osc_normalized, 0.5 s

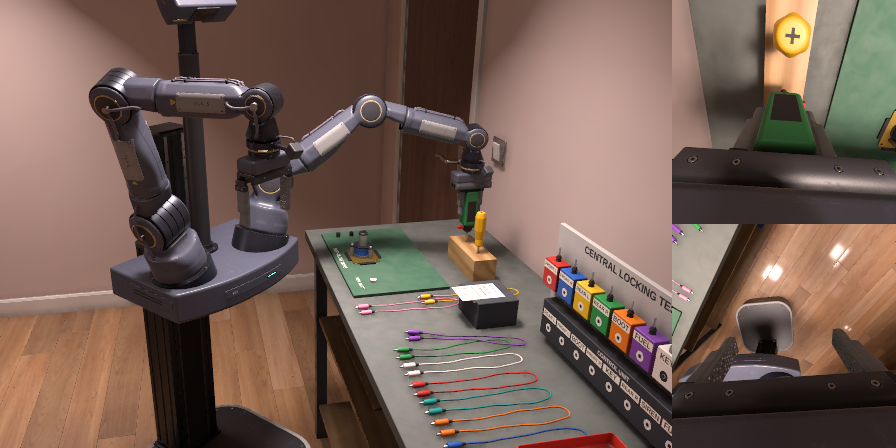R 401 -193 374, 0 0 -100, 0 -100 0, 110. L 497 588 174, 0 1 -100, -65 -76 -1, 42. Base. Camera 1251 -1103 830, -55 75 -36, 80 60 1

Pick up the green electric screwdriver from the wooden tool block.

[0.000, 0.000, 0.000, 0.000, 0.000, 0.000, -1.00, -0.014, -0.030, 0.503, -0.001, 0.002, 0.013, 0.42, 0.000, 0.000, 0.000]
